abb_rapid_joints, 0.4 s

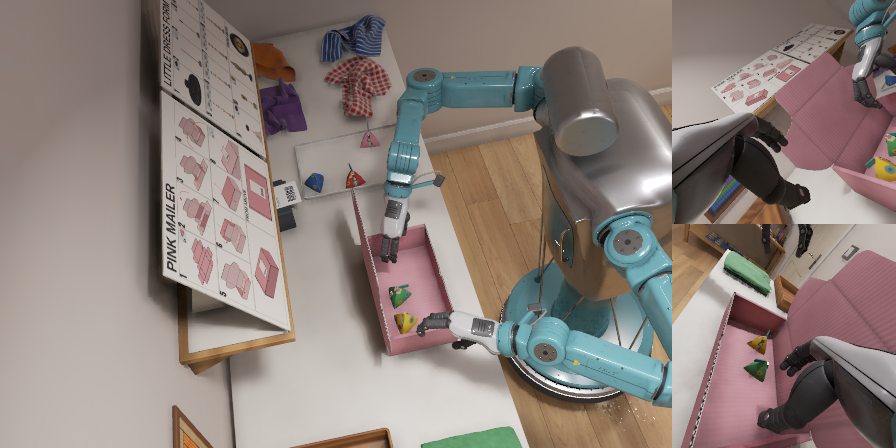R joints 102 24 -77 98 78 -65 16, 557 9 899, 1 0 -100, 53 85 1, 66, tips 15 6 124, 22 87 126, 4 87 125. L joints 78 98 -55 131 73 -23 26, 527 308 992, 52 -24 -82, -74 35 -57, 66, tips 15 -7 125, 21 -87 126, 4 -87 125. Torso joints 157. Base. Camera 681 882 2213, 1 -59 -80, -98 15 -12
T_ROB_R: MoveAbsJ [102.0,24.4,-77.3,97.6,78.0,-65.3,15.6], vmax, fine, tool0;
T_ROB_R: g_MoveTo 66.0;
T_ROB_R: Set_thumb [15.4,6.2,124.4];
T_ROB_R: Set_index [21.6,87.1,125.6];
T_ROB_R: Set_middle [4.3,87.2,125.3];
T_ROB_L: MoveAbsJ [77.9,97.6,-55.3,131.4,72.5,-23.0,26.0], vmax, fine, tool0;
T_ROB_L: g_MoveTo 65.7;
T_ROB_L: Set_thumb [15.4,-6.6,124.7];
T_ROB_L: Set_index [21.2,-87.3,125.6];
T_ROB_L: Set_middle [4.2,-87.3,125.1];
Set_torso [157.4];
Set_base [0.0,0.0,0.0];

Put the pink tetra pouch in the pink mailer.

T_ROB_R: MoveAbsJ [100.4,47.7,-74.1,111.0,84.1,-65.9,11.1], vmax, fine, tool0;
T_ROB_R: g_MoveTo 66.2;
T_ROB_R: Set_thumb [15.4,5.6,124.4];
T_ROB_R: Set_index [21.6,86.9,125.6];
T_ROB_R: Set_middle [4.3,86.6,125.2];
T_ROB_L: MoveAbsJ [77.8,97.5,-55.5,131.3,72.1,-22.9,26.2], vmax, fine, tool0;
T_ROB_L: g_MoveTo 66.2;
T_ROB_L: Set_thumb [15.5,-6.3,124.7];
T_ROB_L: Set_index [21.2,-87.5,125.6];
T_ROB_L: Set_middle [4.2,-87.5,125.2];
Set_torso [158.8];
Set_base [0.0,0.1,0.0];
